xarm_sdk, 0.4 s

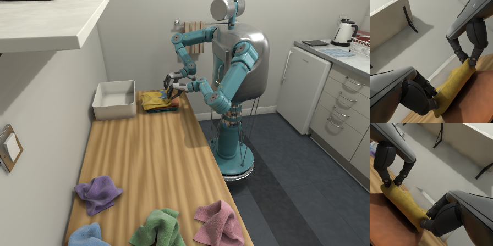R 467 -68 96, 56 17 -81, 78 23 59, 1, tips 21 33 124, 22 51 126, 4 47 126. L 463 65 95, 57 -14 -81, -79 18 -59, 1, tips 11 -32 124, 21 -47 125, 3 -50 127. Base. Camera 613 1351 772, -16 -81 -56, -98 19 0
right.set_servo_cartesian([466.5, -68.3, 95.9, 143.9, -0.3, 106.6])
right.set_gripper_position(7)
right.move_thumb(20.9, 33.3, 124.4)
right.move_index(21.8, 51.1, 125.9)
right.move_middle(4.1, 47.2, 125.9)
left.set_servo_cartesian([462.6, 64.6, 95.4, -144.0, -0.2, -103.3])
left.set_gripper_position(11)
left.move_thumb(10.5, -32.0, 124.1)
left.move_index(21.2, -47.0, 124.5)
left.move_middle(3.0, -49.5, 126.8)
base.move(0.0, 0.0, 0.0)

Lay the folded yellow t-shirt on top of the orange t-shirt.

right.set_servo_cartesian([439.1, -68.8, 75.9, 142.6, -0.1, 106.6])
right.set_gripper_position(0)
right.move_thumb(20.9, 74.6, 102.5)
right.move_index(16.8, 20.7, 108.8)
right.move_middle(5.9, 33.1, 116.9)
left.set_servo_cartesian([435.0, 64.0, 76.1, -142.7, -0.1, -103.3])
left.set_gripper_position(0)
left.move_thumb(20.1, -74.5, 103.2)
left.move_index(17.3, -21.2, 109.4)
left.move_middle(5.9, -33.1, 116.9)
base.move(0.0, 0.1, 0.0)
